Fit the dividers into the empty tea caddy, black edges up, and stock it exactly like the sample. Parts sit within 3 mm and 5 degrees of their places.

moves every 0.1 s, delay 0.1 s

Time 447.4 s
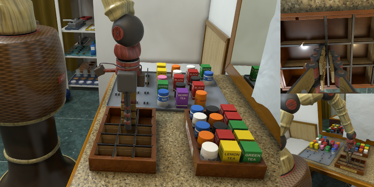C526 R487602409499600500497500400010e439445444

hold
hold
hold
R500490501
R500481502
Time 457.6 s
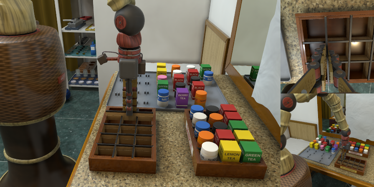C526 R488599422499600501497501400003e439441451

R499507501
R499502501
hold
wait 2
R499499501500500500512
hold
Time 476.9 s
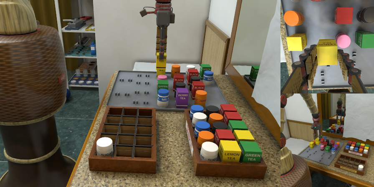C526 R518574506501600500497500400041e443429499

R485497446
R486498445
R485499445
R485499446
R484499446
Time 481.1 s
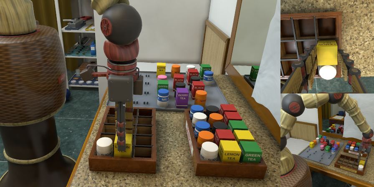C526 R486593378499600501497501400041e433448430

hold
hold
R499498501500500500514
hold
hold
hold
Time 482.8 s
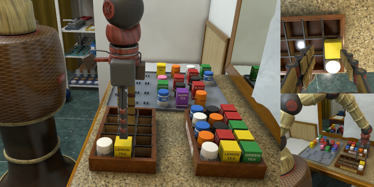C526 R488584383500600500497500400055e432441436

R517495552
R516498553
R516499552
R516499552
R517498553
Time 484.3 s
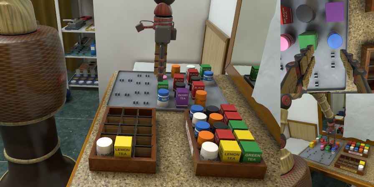C526 R516582470500600500497500400055e447434482

R506507520
R502507509
R499504502
R499500499500500499500
hold
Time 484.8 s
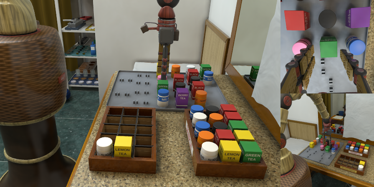C526 R519586478500600500497500400055e449437485

hold
R499499500
hold
R499499498
hold
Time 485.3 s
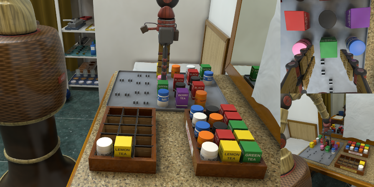C526 R519586479500600500497500400055e449437485

hold
hold
R498505499
R498511498
R498516498
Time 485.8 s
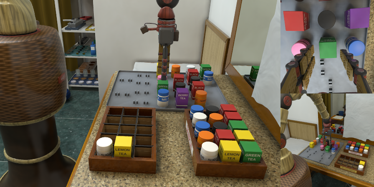C526 R519587478501600500497500400055e450437485

R499516498500501500485
R499513499
R499508499
hold
R498500500
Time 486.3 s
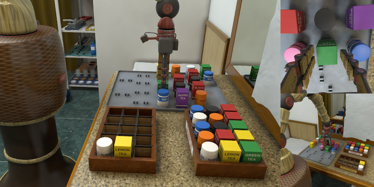C526 R519595478500600500496500400055e453442485

hold
hold
R499499499500500500497
hold
R499499499500500500496
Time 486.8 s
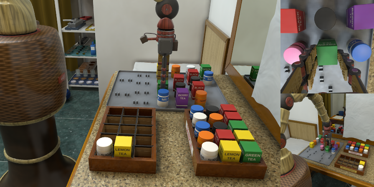C526 R519595478500600500496500400041e454443485

R499499499500500500508
hold
hold
R499491499
R499480499
R498464498
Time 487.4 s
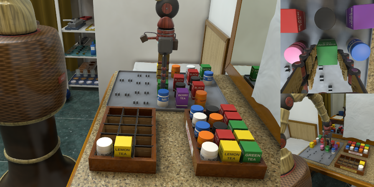C526 R519594478500600500496500400041e453442485

R497453493
R495455481
R493465469
R490480456
R489490448
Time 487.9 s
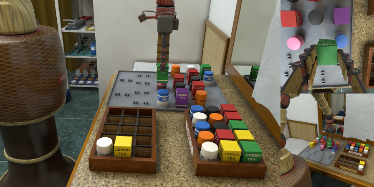C526 R516573465500600500496500400041e442429479

R488496445
R488497445
R487498446
R487498446
R487499446
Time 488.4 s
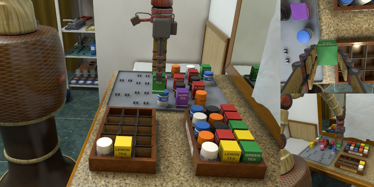C526 R511573439500600501496501400041e440430468

R488499446
R488498446
R488498446499499500500
R488498447
R488498448
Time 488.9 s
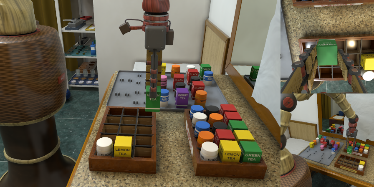C526 R505573409500600501497501400041e437433453

R488498448
R488499449
R490501456
R492503465
R495504479
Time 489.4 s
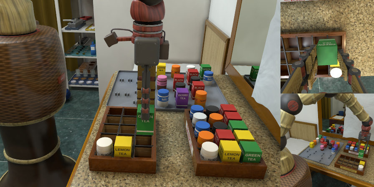C526 R499573382500600501497501400041e435440438

R497505490
R499502497
R499500500500500500500
hold
hold
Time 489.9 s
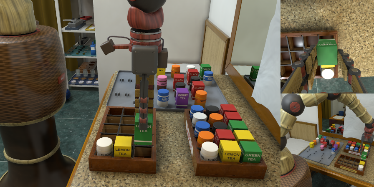C526 R498576377500600500497500400041e435443434

hold
R499497502
R499496503
hold
hold
hold
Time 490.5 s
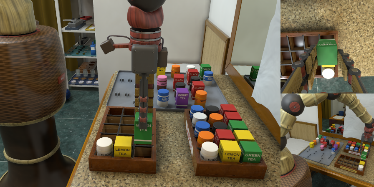C526 R498575377500600500497500400041e435443435

R499506501
R499515501
R499524501
R499528501
R499528502
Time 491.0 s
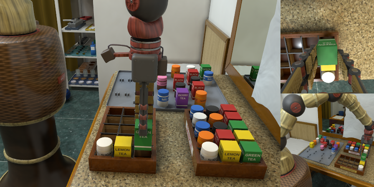C526 R498582377499600501497501400041e437447433

R499523501499500500500
R499515501
R499509502
R499503502
hold
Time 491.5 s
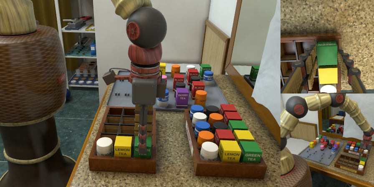C526 R498594377499600500497500400041e440454431

hold
R499499501500500500514
hold
hold
hold
hold
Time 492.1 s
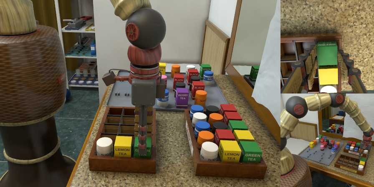C526 R498594377499600500497500400043e440454430

hold
hold
hold
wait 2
R499490501
R499482502
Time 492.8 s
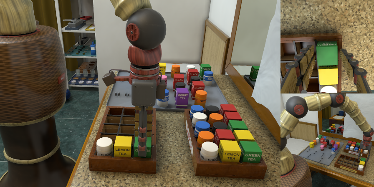C526 R498594377499600500497500400055e440454431

R500475506500500500500
R501475514
R507478529
R510485545
R512492554
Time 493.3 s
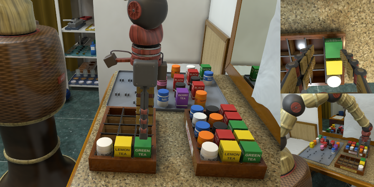C526 R499584384500600500497500400055e438446436

R513496556
R513498555
R513498555
R513499555
R513498555
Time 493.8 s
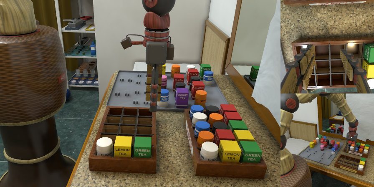C526 R507582413499600499497499400055e442439452

R512498556
R513498556501500499500
R513499555
R513499553
R511502546
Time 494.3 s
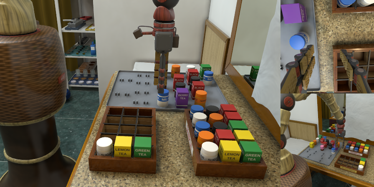C526 R514582443500600499497499400055e445436467

R509505537
R505508523
R502507511
R500504503
hold
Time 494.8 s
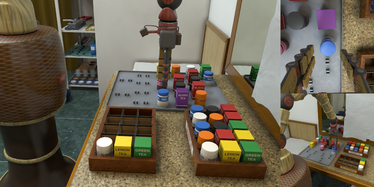C526 R518586461500600500497500400055e449438476

hold
hold
hold
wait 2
R498499498
hold
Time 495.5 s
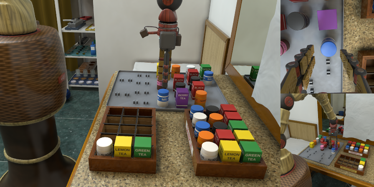C526 R518586460500600500497500400055e449438476

hold
hold
R499505499
R498512499
R498519499
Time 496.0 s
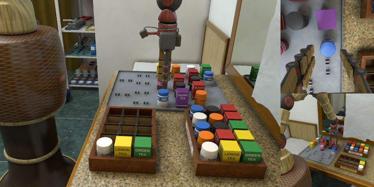C526 R518588460500600500497500400055e450440475

R499520499500500499482
R499515499
R499509499
R499503500
hold
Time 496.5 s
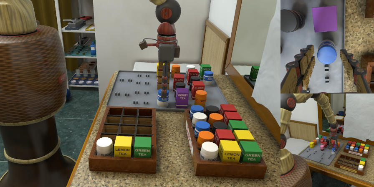C526 R518596459500600500497500400053e453444474

hold
hold
R499491500
R498483500500500500496
R498473499
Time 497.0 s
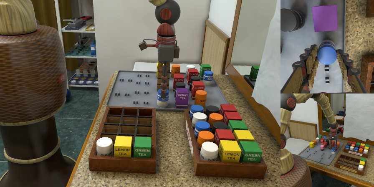C526 R518596460500600500497500400040e453444474

R497466498
R493460492
R487459484
R478469473
R471482464
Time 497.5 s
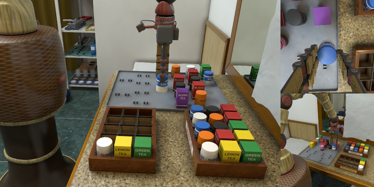C526 R514576455501600500497500400039e441430473

R467493459
R466497458
R466499458
R466499458
R466498458
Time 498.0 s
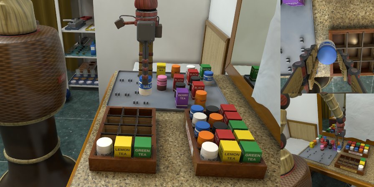C526 R498574435501600501497501400039e433426464

R465498458
R466499459
R468500460
R472501466
R478503473
